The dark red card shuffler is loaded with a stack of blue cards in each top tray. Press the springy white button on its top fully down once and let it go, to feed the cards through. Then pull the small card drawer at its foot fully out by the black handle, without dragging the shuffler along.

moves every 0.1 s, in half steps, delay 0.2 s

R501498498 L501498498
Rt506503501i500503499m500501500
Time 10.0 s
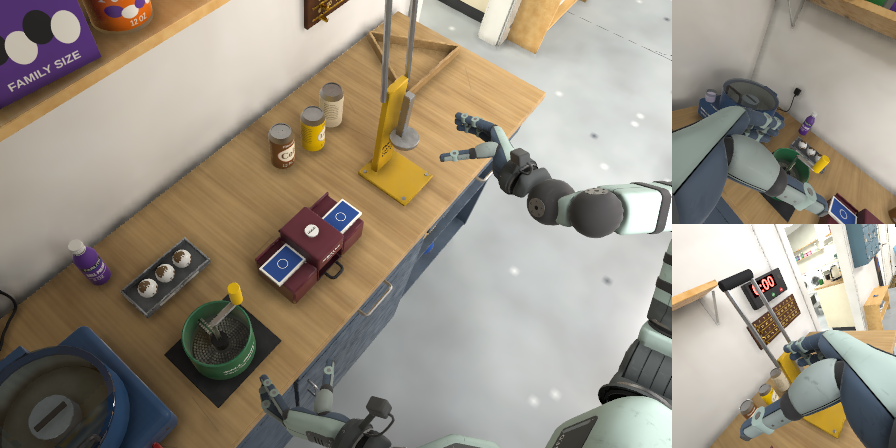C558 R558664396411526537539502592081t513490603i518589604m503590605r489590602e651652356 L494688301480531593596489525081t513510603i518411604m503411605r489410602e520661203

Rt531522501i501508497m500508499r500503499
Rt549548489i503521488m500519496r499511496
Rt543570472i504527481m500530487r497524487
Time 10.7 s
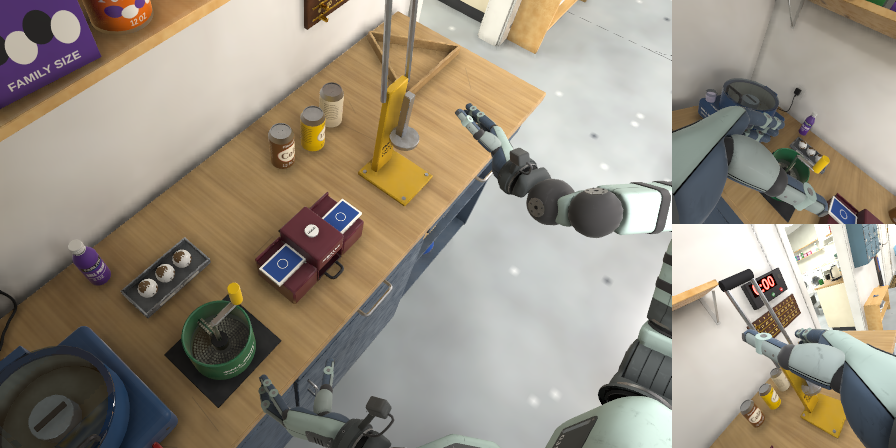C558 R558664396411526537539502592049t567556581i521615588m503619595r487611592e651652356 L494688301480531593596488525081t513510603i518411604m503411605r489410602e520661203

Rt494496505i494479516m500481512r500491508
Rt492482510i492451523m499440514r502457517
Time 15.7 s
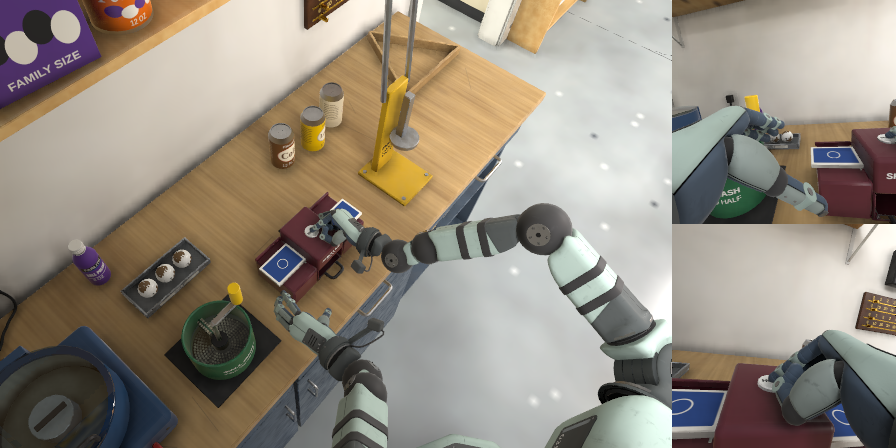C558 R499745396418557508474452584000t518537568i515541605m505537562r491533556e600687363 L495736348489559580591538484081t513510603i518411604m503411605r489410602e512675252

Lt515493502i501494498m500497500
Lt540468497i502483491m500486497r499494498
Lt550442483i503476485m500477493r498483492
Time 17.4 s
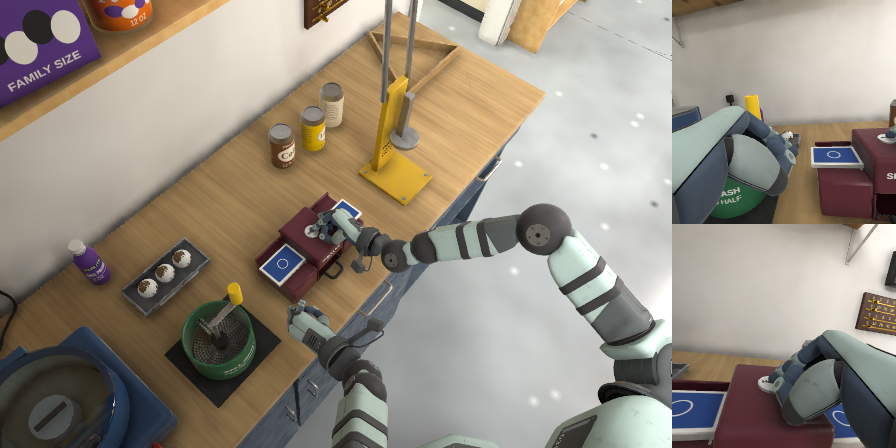C558 R498744396418557508474452584000t518537568i514541605m505537562r491533556e600687363 L495736348489559580591538484000t520461569i514456606m505463566r492466558e512675252

R504504498 Lt499501499
R503488499
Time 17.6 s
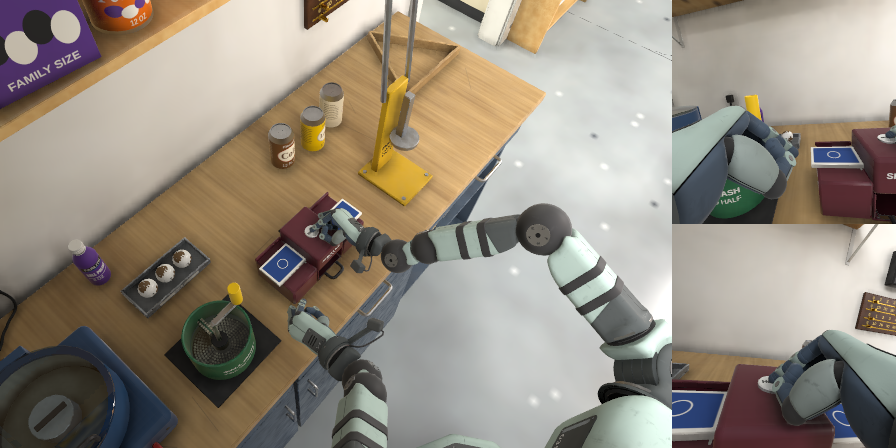C558 R498744396418557508474452584000t518537568i514541605m505537562r491533556e600687363 L495736348489559580591538484000t518462568i514457605m505463563r492466556e512675252

R505468496i500496498
R518454483502500497500
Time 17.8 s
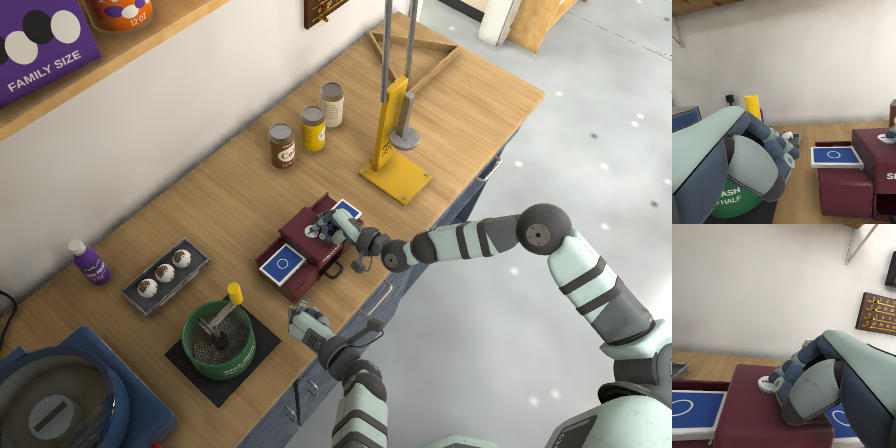C558 R498744396418557508474452584000t518537568i514541605m505537562r491533556e600687363 L495736348489559580591538484000t518463568i515459605m505463563r492466556e512675252

R535452468505498496500i500501501
R553470453506498494500i499503502e537460505
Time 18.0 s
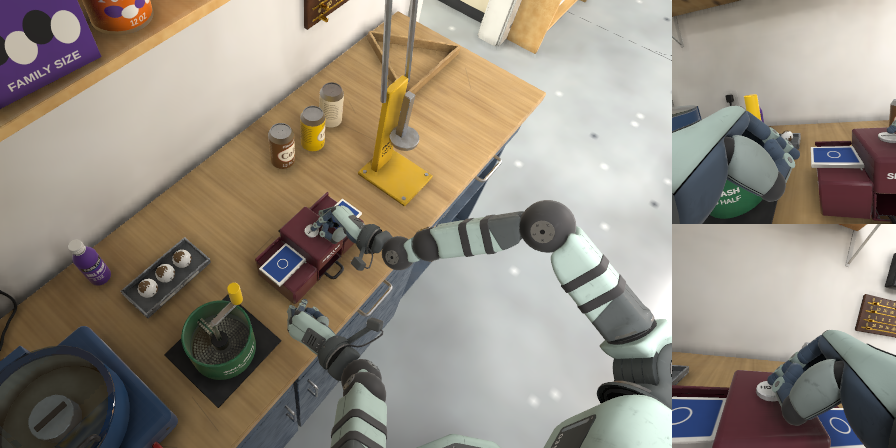C558 R499740396419558508473452584000t518537568i515537603m505537562r491533556e601685363 L495736348489559580591538484000t518463568i515459605m505463563r492466556e512675252

R564494444507500493500 L504498501
R559524448507500493500 L506502509
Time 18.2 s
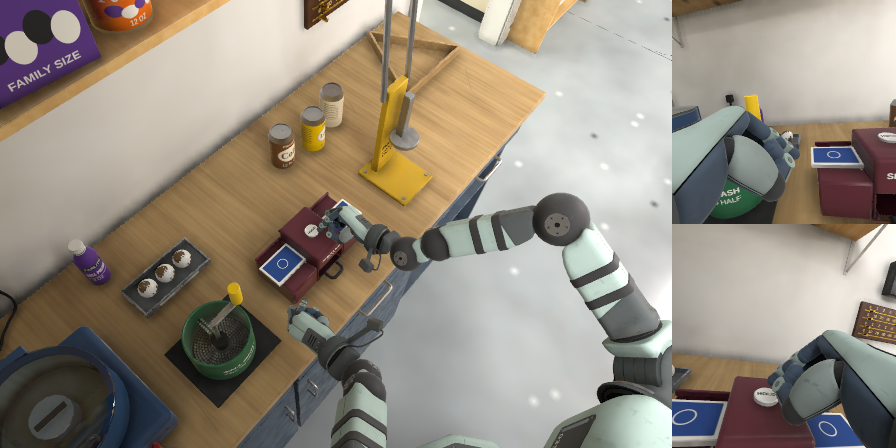C558 R502737393420559508472451583000t518537568i515537603m505537562r491533556e604679363 L495736348489559580591538484000t518463567i515459605m505463563r492466556e512675252

R544550462507498493500 L512506518
R522568481506498492500 L521512533
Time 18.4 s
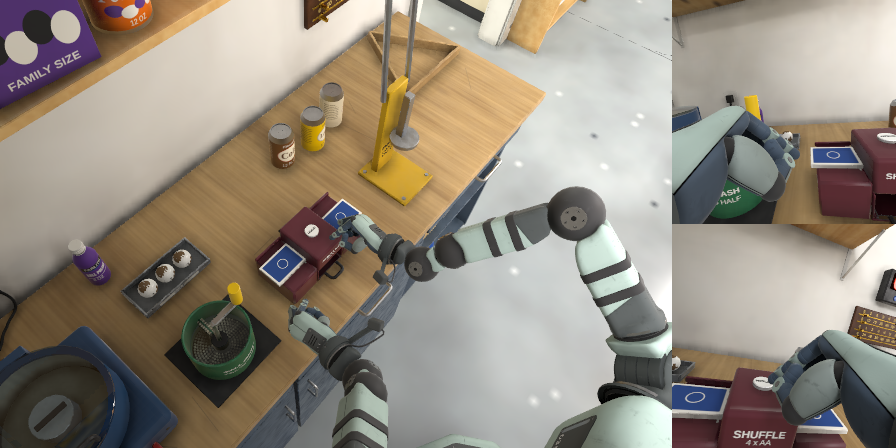C558 R509736387421561509471450581000t518537568i515539604m505537562r491533556e609675364 L495736348489559580591538484000t518463567i515459605m505463563r492466556e512675252

R504574493504498493500 L528518545
R496574502505500496500 L532518550
